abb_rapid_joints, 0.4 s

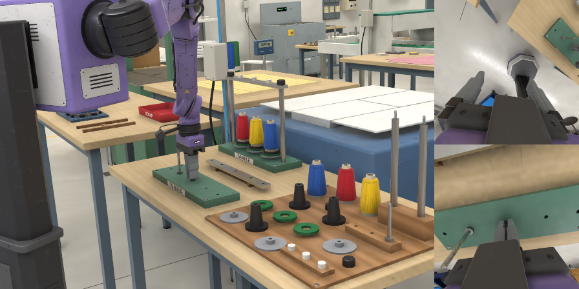R joints 107 -16 16 86 -21 -27 77, 459 -56 35, 0 0 -100, -42 -91 0, 7. L joints 170 87 25 131 -34 -124 86, 358 330 364, 0 0 -100, 0 -100 0, 94. Torso joints 839. Base. Camera -784 -1088 534, 77 58 -25, 59 -81 -6
T_ROB_R: MoveAbsJ [106.9,-16.1,15.8,85.7,-20.6,-27.0,77.4], vmax, fine, tool0;
T_ROB_R: g_MoveTo 7.0;
T_ROB_L: MoveAbsJ [170.2,86.8,25.4,131.3,-34.2,-123.6,86.4], vmax, fine, tool0;
T_ROB_L: g_MoveTo 94.0;
Set_torso [839.2];
Set_base [0.0,0.0,0.0];

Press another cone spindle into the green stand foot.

T_ROB_R: MoveAbsJ [103.9,-16.2,15.0,82.8,-20.6,-27.2,76.9], vmax, fine, tool0;
T_ROB_R: g_MoveTo 0.1;
T_ROB_L: MoveAbsJ [169.3,84.7,25.4,130.3,-34.8,-121.1,84.4], vmax, fine, tool0;
Set_torso [837.7];
Set_base [-0.2,0.0,0.0];
